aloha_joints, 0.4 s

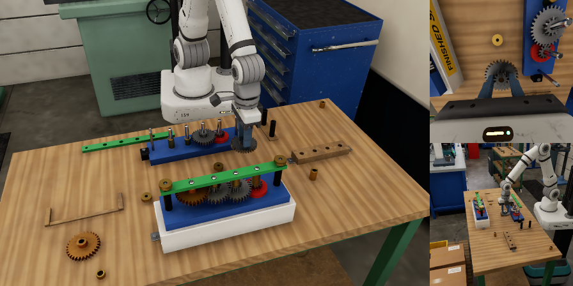R joints -17 17 121 0 42 97, 471 123 98, 0 0 -100, -99 -17 0, 34. Torso joints 479. Base. Camera 1248 -50 724, -77 9 -63, 12 99 -1
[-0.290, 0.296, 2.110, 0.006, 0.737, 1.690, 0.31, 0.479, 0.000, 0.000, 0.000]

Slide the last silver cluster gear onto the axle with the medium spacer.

[-0.104, 0.099, 2.250, 0.001, 0.797, 1.508, 0.00, 0.479, 0.000, 0.000, 0.000]
